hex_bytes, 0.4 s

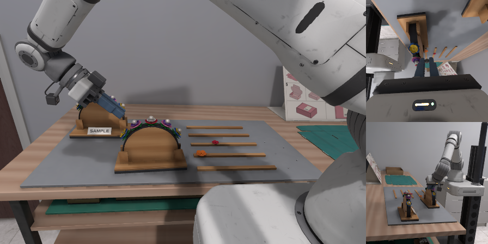R -163 210 513, 73 67 12, -15 -1 99, 11. Base. Camera 367, 2 41 91, 100 -5 0

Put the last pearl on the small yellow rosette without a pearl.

96A66974F7EB6D37F5EA3800800800
